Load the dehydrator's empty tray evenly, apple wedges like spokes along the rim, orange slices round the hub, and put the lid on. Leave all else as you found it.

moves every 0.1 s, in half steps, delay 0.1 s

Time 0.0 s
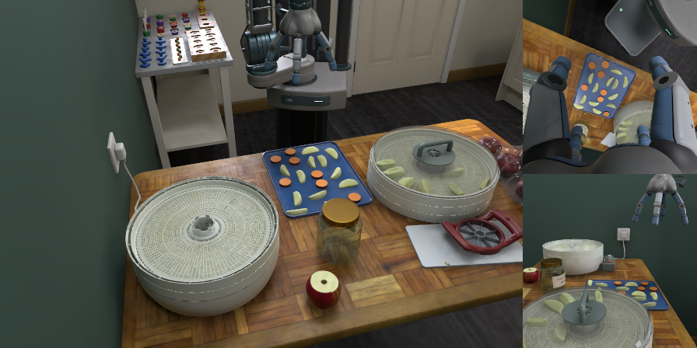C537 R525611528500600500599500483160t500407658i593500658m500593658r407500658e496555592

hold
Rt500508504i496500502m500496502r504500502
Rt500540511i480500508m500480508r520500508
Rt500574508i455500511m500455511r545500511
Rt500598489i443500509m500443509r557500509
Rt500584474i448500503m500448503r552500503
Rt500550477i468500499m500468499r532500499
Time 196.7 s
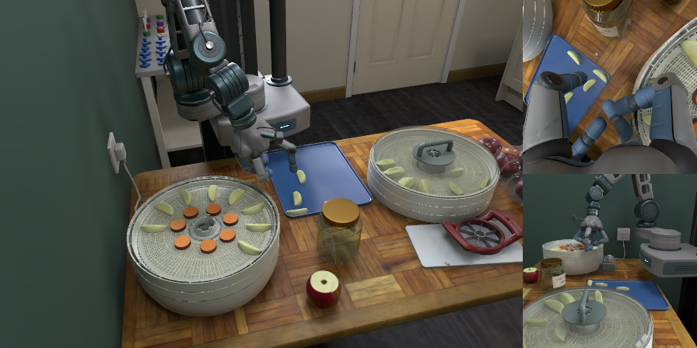C537 R502652454530595501405530495039t500438658i521500625m500496647r479500625e455542498

R552572569501502494500e529518482
R541580557e540532477
R532582546501502497500e547538470
R521574527e543536468
R512562514
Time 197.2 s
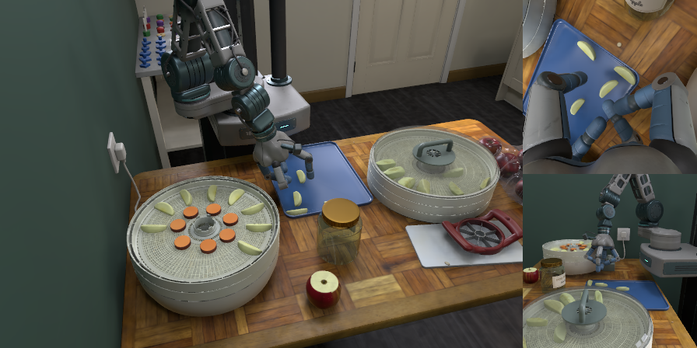C537 R514672470533594501406533497039t500438658i521500625m500496647r479500625e465547494

R503542505
R501526502
R502512499
hold
hold
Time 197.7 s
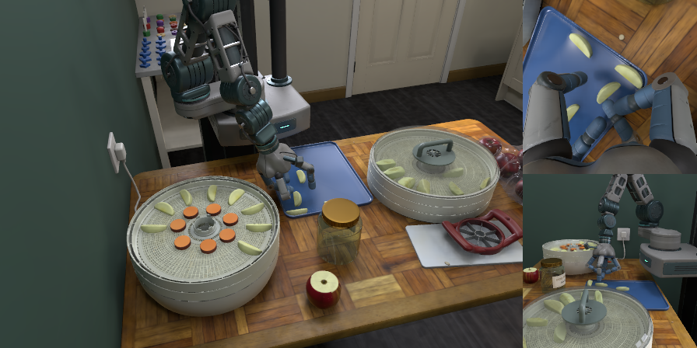C537 R515680470534594501406534497039t500438658i521500625m500496647r479500625e471553488

hold
Rt500508500
hold
Rt500508500
Rt500507499
Rt500507500
Rt500506500
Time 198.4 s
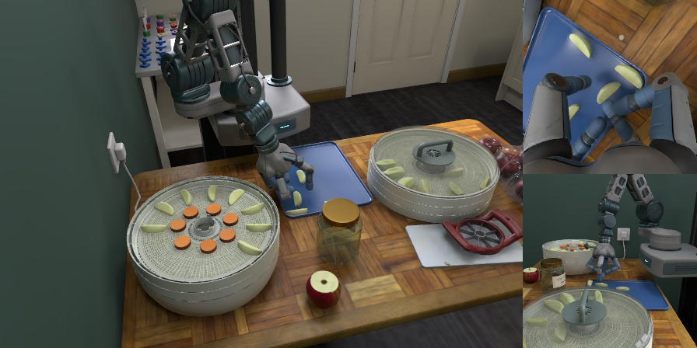C537 R515680470534594501406534497030t500447658i521500625m500496647r479500625e471553488

Rt500505500
hold
hold
R500508500499502498500t500501500
R497520499
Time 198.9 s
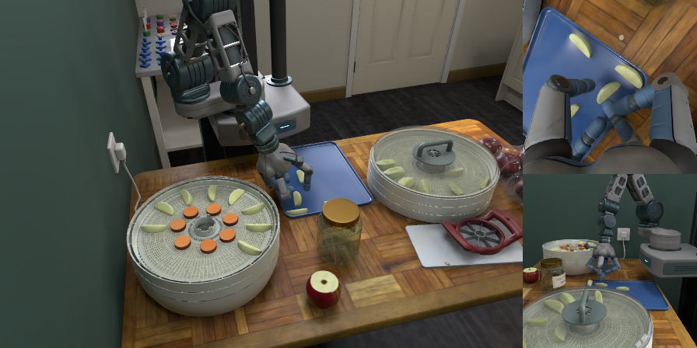C537 R515680470534594501406534497023t500454657i521500625m500496647r479500625e471553488

R497528499
R500530500502500499500
R500524500
R500516500
hold
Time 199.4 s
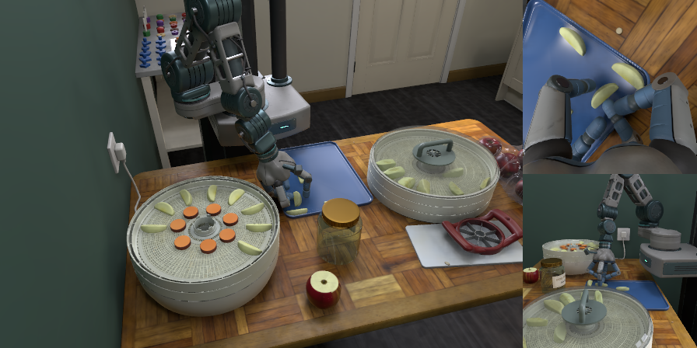C537 R515687470535594501406535498022t500455658i521500625m500496647r479500625e474557483

R500502500
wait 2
Rt500503501
hold
Rt500503501
Rt500503501
Rt500503501
Rt500503501
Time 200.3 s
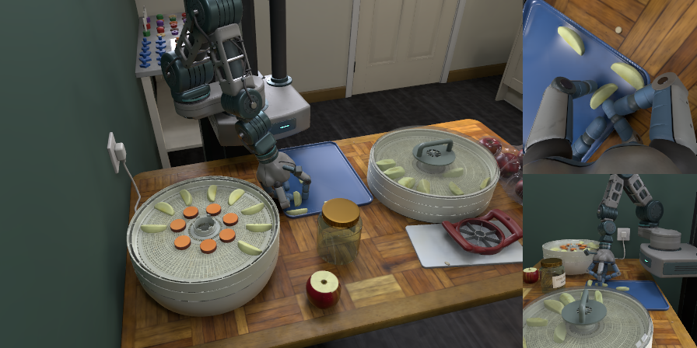C537 R515687470535594501406535498018t500459659i521500625m500496647r479500625e475558483

Rt500503501
Rt500503501
Rt500503501
Rt500503501
Rt500503501
Rt500504501
Rt500505500m500500499
R500500500
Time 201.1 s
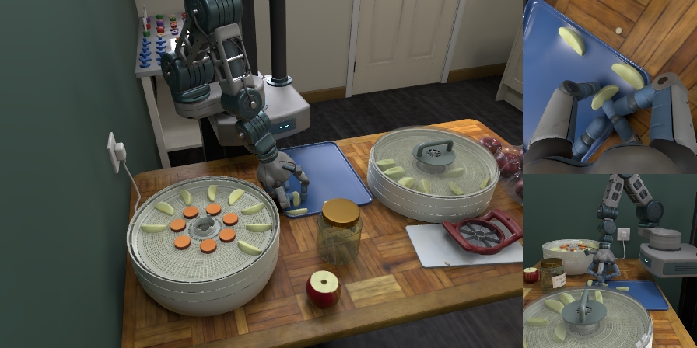C537 R515687470535594501406535498013t500464662i521500625m500496647r479500625e475558483

R500498500m500499499
R500490500t500503499
R500480500m500497499
R498472501t500503500
R500464500
R500464500
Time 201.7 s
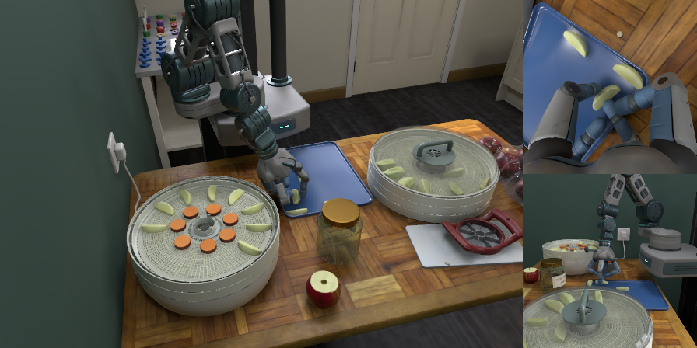C537 R515683470535594501406535498013t500466662i521500625m500497648r479500625e473555485

R500466500m500496497e479482526
R500476500e481490525
Re490498514
hold
hold
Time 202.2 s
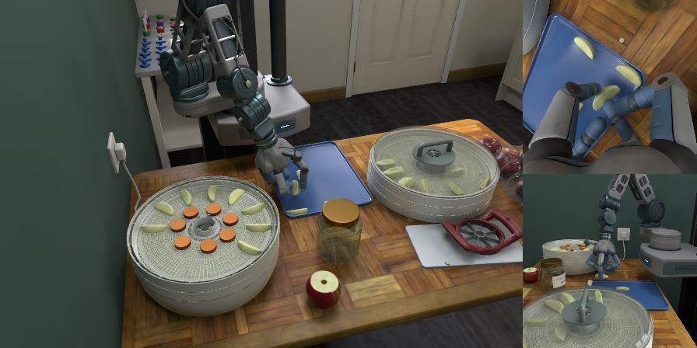C537 R514676471535594501406535498012t500466662i521500625m500497648r479500625e468551491

hold
R499490498
R499478498
R494458495500502500500
R488442486501504502500
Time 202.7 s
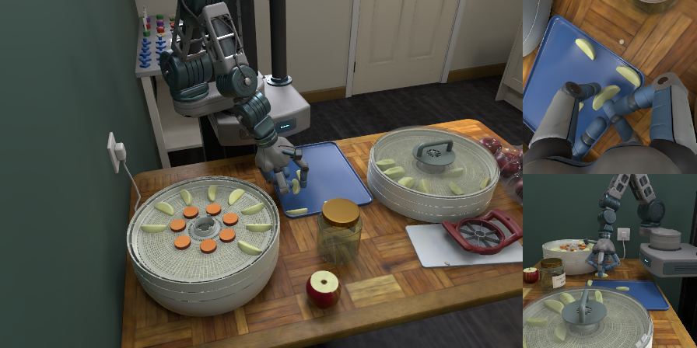C537 R514674470535594501406535498012t500466662i521500625m500497648r479500625e467550493

R474428469501506504500
R460424455501508504500
R448430441503512505500
R439440432505514507500
R435450426505516507500
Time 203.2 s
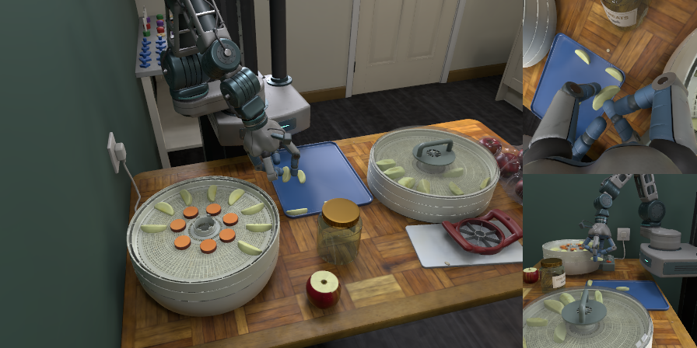C537 R506657461532595499405532505012t500466662i521500625m500497648r479500625e456544501

R431460424503516508500
R429468420502516506500
R428476419502516506500
R428482419503516508500
R428486419501518509500
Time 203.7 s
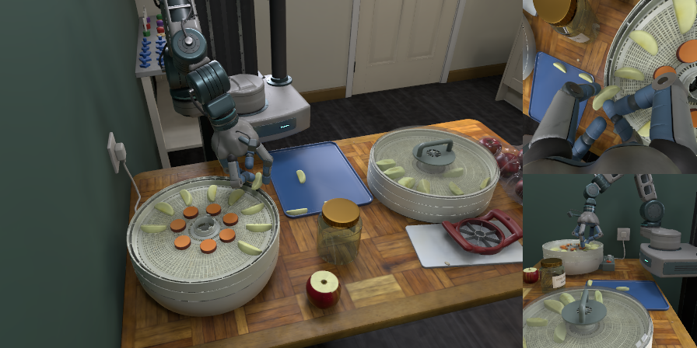C537 R488646441527596498406527519012t500466662i521500625m500497648r479500625e450544498

R428490419500518507500
R425494418500518507500e483524454
R425500418500516507500e482530449
R426504420500518507500
R429508420500518507500
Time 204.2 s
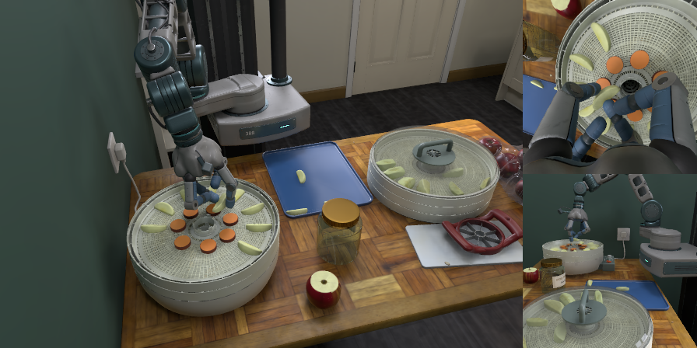C537 R468644420520598496408520534012t500466662i521500625m500497648r479500625e446549486

R430512419500516507500
R435518426499516506500
R440522434499514506500
R451526446499512506500
R462528455498510504500
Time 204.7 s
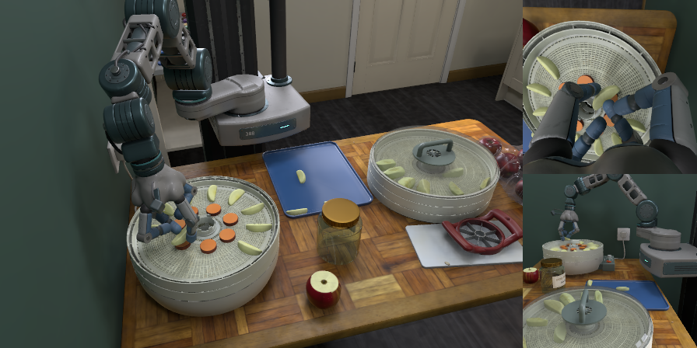C537 R451648400515599494413516547012t500466662i521500625m500497648r479500625e443558470

R473530468498506504500
R481528479497504502500
R492522488498502501500
R498516497
R500508500
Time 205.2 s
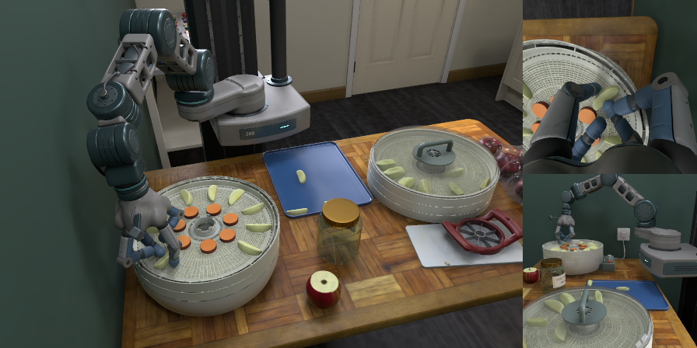C537 R444655392512599493416514552012t500466662i521500625m500497648r479500625e441564463

hold
Rm500498498
hold
hold
Rt500497499m500496497
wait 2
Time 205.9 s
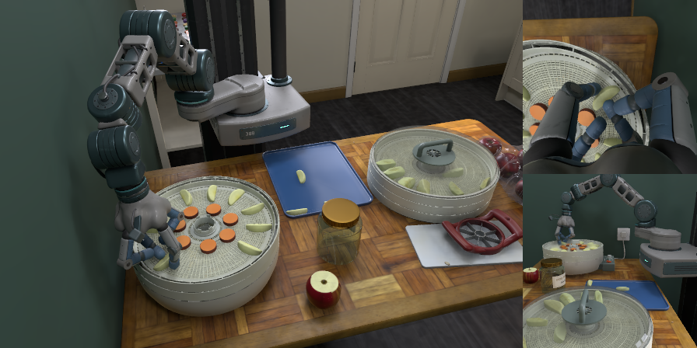C537 R444656392512599492416514552013t500465662i521500625m500497647r479500625e441564463

Rt500497499
Rt500497499
Rt500497499m500499500
Rt500497499m500502501
Rt500497499
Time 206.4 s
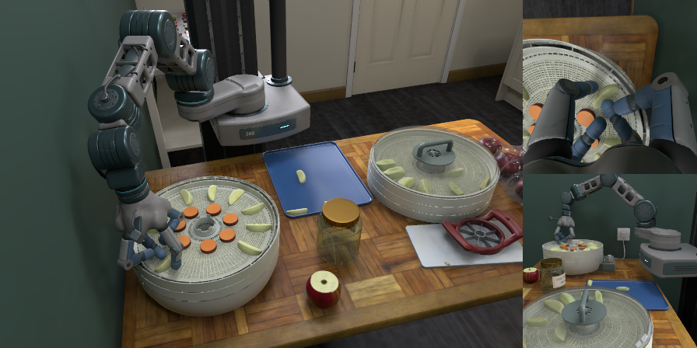C537 R444656392512599493416514552015t500459660i521500625m500494645r479500625e441564463

Rt500497499m500502501
Rt500497499m500501501
Rt500497499
Rt500497499
Rt500499499
R501494502t500500499
R502486503
R510476515500498500500e501488519
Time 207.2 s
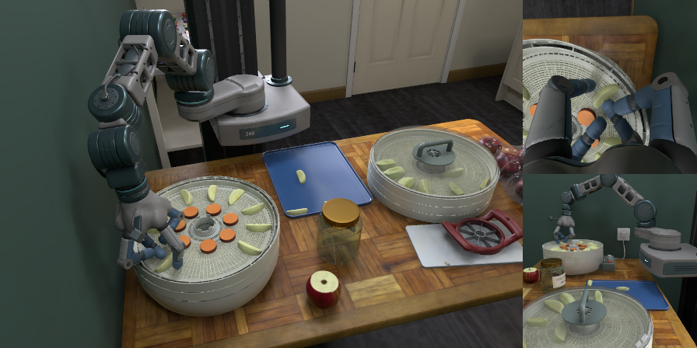C537 R444655392512599493416514552022t500455658i521500625m500496647r479500625e441564463

R524468532500494500500e504478531
R539466553501490497500
R553468570501486494500
R562476584501484494500
R565482589502482496500
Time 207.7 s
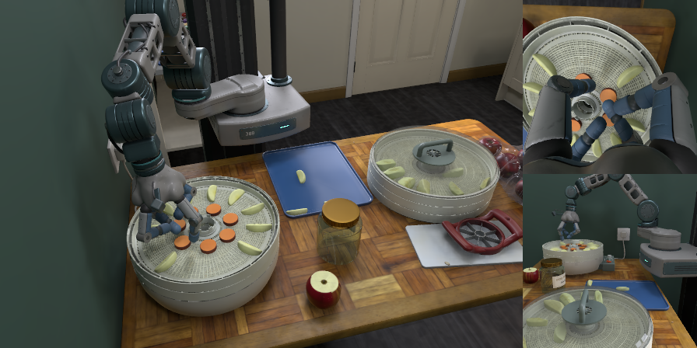C537 R453648404515599494412516545022t500455658i521500625m500496647r479500625e443557473

R566488590502480496500
R566494590501480494500
R565498591501482494500
R568500592503482493500
R566504590503482493500
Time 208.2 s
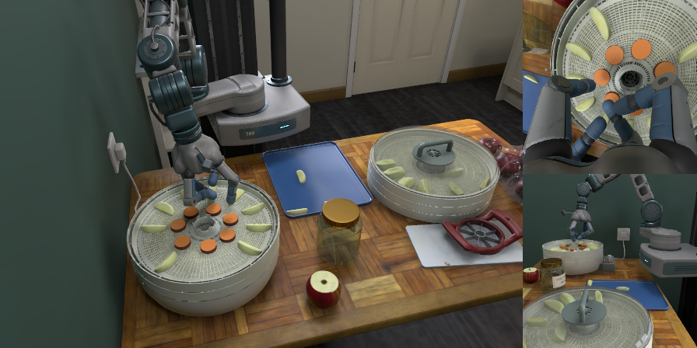C537 R470646428519598496406519529022t500455658i521500625m500496647r479500625e447547490

R566506590501482494500
R566510590500482493500
R566512590500482493500
R565516589501482494500
R565518589501482494500
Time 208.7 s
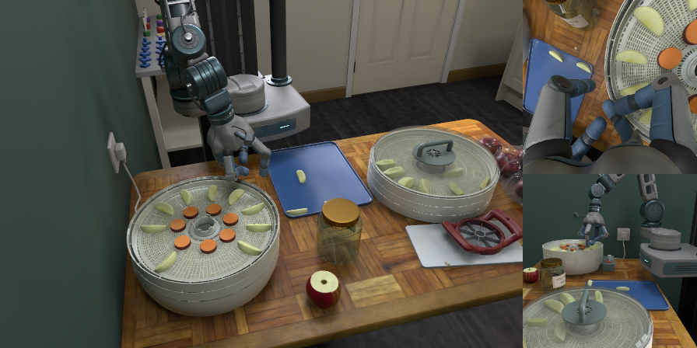C537 R488648452524597499404524514022t500455658i521500625m500496647r479500625e449542504

R565524589500482493500
R564528587500482493500e509502523
R563532585498482494500e514506517
R561536586498484494500e522508514
R560546580498484494500e532512505
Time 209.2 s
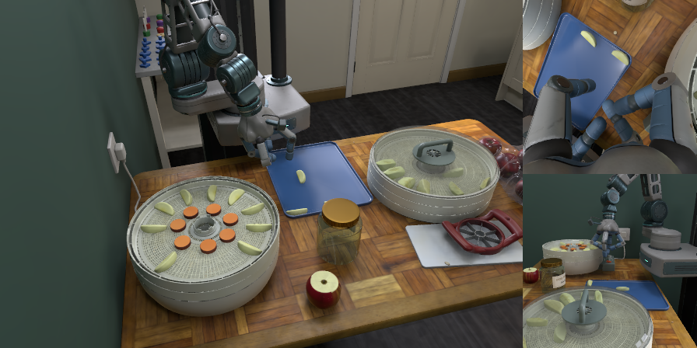C537 R505655476529596503404529498022t500455658i521500625m500496647r479500625e452542511

R557554577500484493500
R550562570500486493500
R542570554498490494500
R529568539498492497500
R516560523
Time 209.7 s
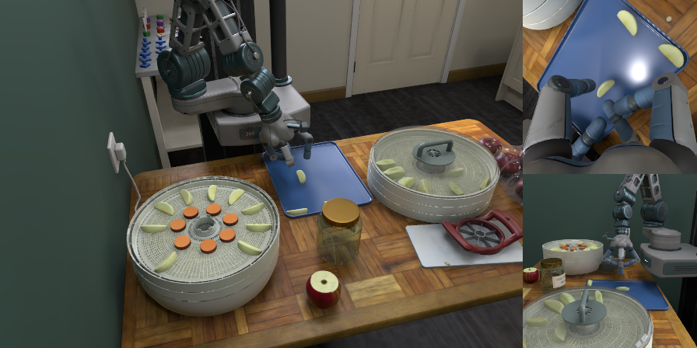C537 R518671493533594505407533486022t500455658i521500625m500496647r479500625e464546508

R508548512501498497500
R503532505
R501518502
hold
hold
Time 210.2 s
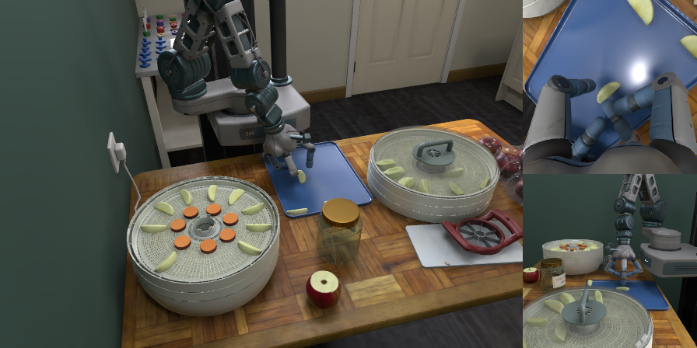C537 R519680496534594506407534485022t500455658i521500625m500496647r479500625e474552502

hold
R499508498
R498520497498498501500
R498528497
R501530497
R500524500
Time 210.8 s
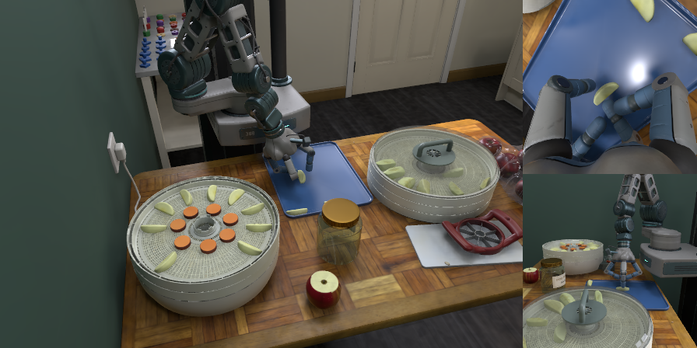C537 R519684495533594505407534484022t500455658i521500625m500496647r479500625e477554500

R500516500
hold
R500502500
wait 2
Rt500503501
hold
Rt500503501
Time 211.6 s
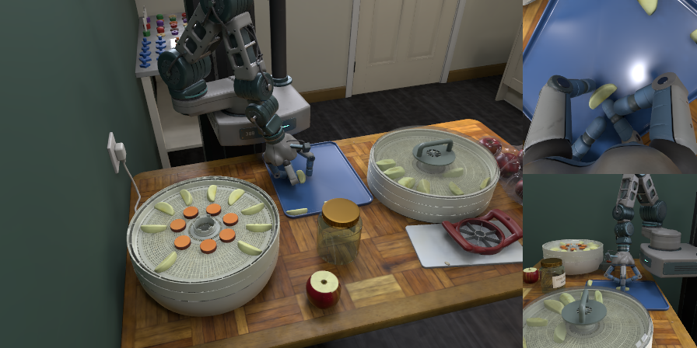C537 R519687495533594505407534484022t500455658i521500625m500496647r479500625e480557498

Rt500503501
Rt500503501
Rt500503501
Rt500503501
Rt500503501
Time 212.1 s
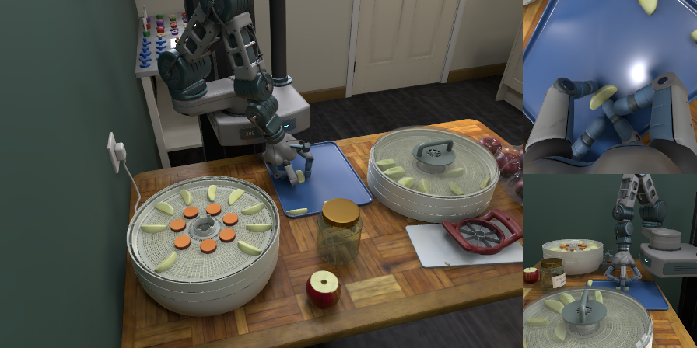C537 R519687495533594505407534484017t500460660i521500625m500496647r479500625e480557498

Rt500504501
hold
Rt500504501
R498502501500500500500t500505500
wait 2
R497500499
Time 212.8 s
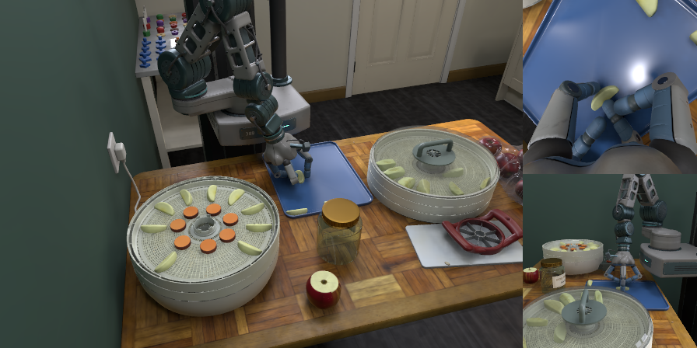C537 R519687495534594505408535484013t500464662i521500625m500496647r479500625e480557498

R497494499
R500486500
R500476500t500503500m500499499
R500468500t500503500m500497498
R500462500t500504500m500497497
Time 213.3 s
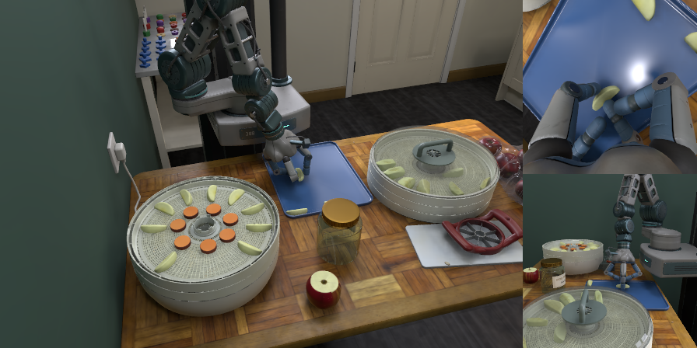C537 R519683495534594505407534484013t500466662i521500625m500498648r479500625e478554500

R500464500m500496497
R500472500m500495496
R500484500t500504499
hold
hold
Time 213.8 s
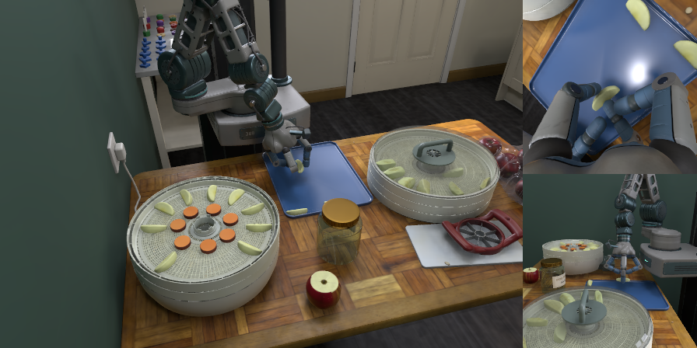C537 R519676495534594505407534484012t500466662i521500625m500497647r479500625e472549504

hold
R499490498
R497476495500498500500
R487458485498492501500
R477444470495484503500
R462438451493474505500
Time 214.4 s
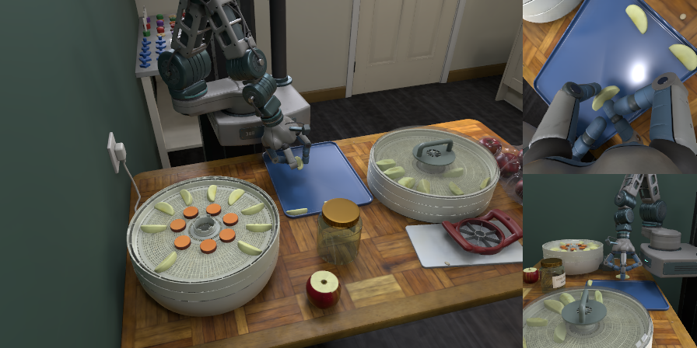C537 R518672494533594506408534481012t500466662i521500625m500497647r479500625e467547506

R452438436492466506500
R444446429490462507500
R443454427490462507500
R443462427490462507500
R442468426492462506500
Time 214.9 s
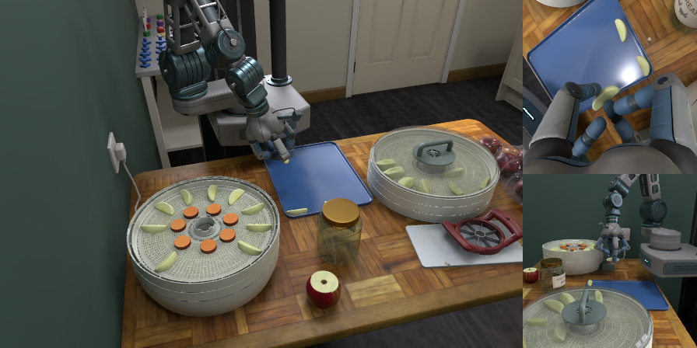C537 R505657478527596507416527453012t500466662i521500625m500497647r479500625e454542509

R442472426493460507500
R442474426493460507500
R443476427493462507500
R442478429493462507500
R443482427495462506500e492514471
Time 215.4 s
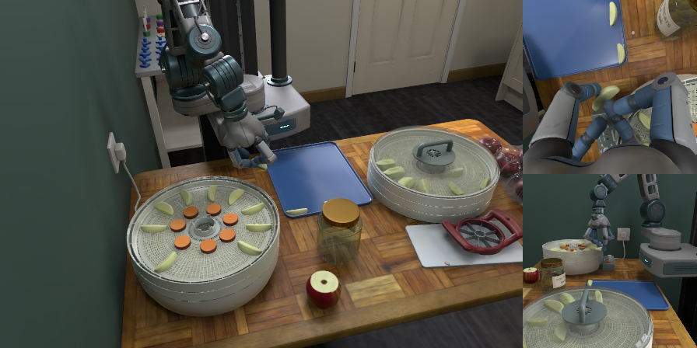C537 R490649459520598508437519425012t500466662i521500625m500497647r479500625e451543504

R444484429495460506500
R443486430495460506500
R445488426495462506500
R445490426496462505500
R444490429496460505500
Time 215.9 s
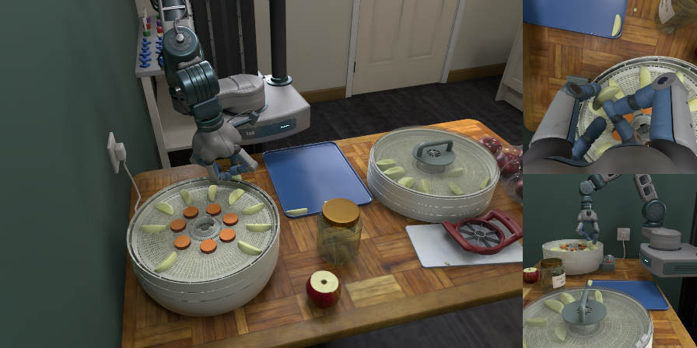C537 R475645440512599509466513407012t500466662i521500625m500497647r479500625e449546495

R443494430497460507500
R444496429499460506500
R446500428499460506500
R443502427499460506500
R444506429499462506500
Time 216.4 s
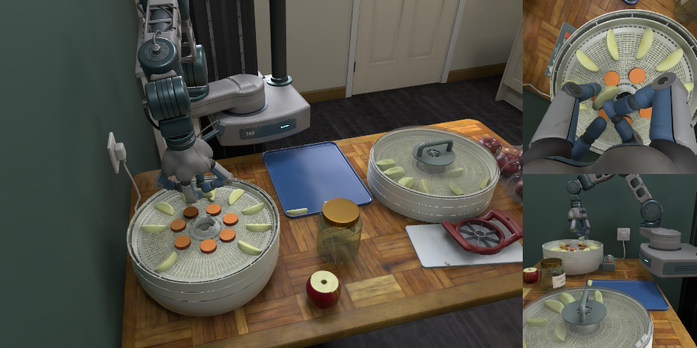C537 R460643422504599511501511401012t500466662i521500625m500497647r479500625e449552481

R444510429499462506500
R448516431501462504500
R453522438501464504500e502550443
R458530446501470504500
R465536456501476504500
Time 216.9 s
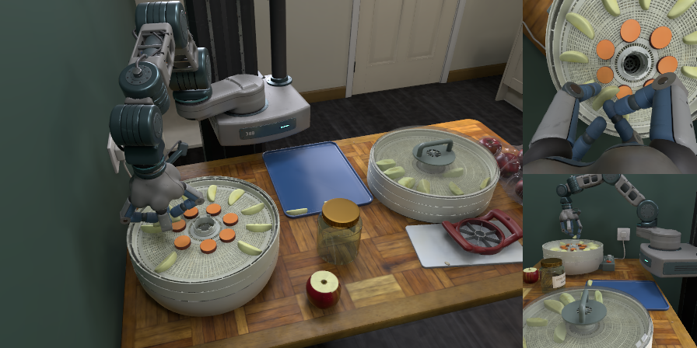C537 R446646404497599513534513407012t500466662i521500625m500497647r479500625e448563465

R477538467499482503500
R487538477499488503500
R493528490
R498520497
hold
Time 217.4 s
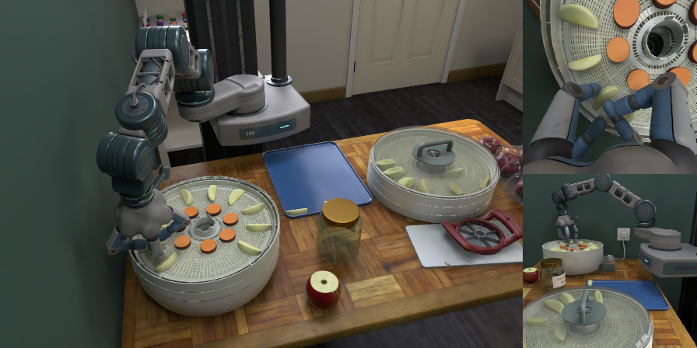C537 R439655396494599513547514413012t500466662i521500625m500497647r479500625e449571457

Rm500498499
Rm500497499
Rm500496498
hold
hold
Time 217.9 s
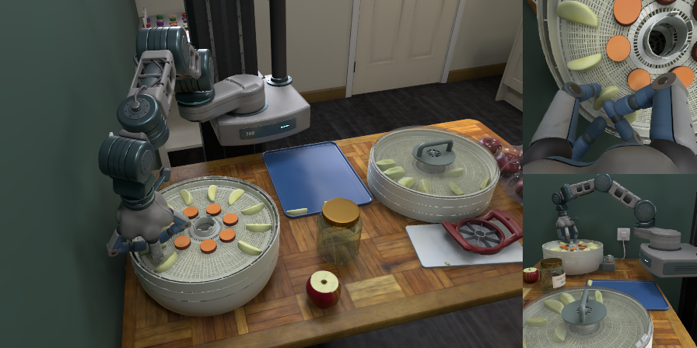C537 R439656396493599513547514413012t500467662i521500625m500498648r479500625e449571456

Rt500497499
hold
Rt500497499
Rt500497499
Rt500497499m500499498
Rt500497499m500500499
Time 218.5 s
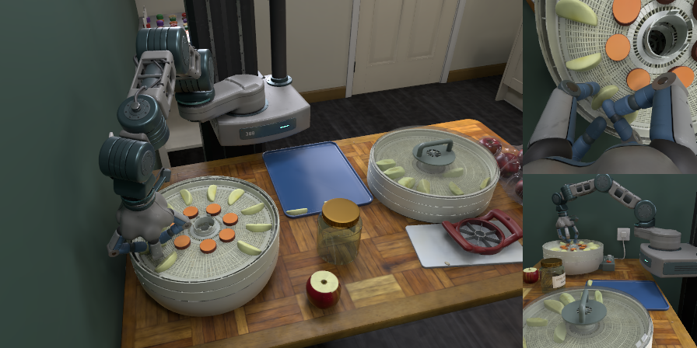C537 R440656396493599513547514413013t500463661i521500625m500495647r479500625e449571456

Rt500496499m500502500
R500500500t500497499
Rt500497499m500501501
Rt500497499
Rt500497499
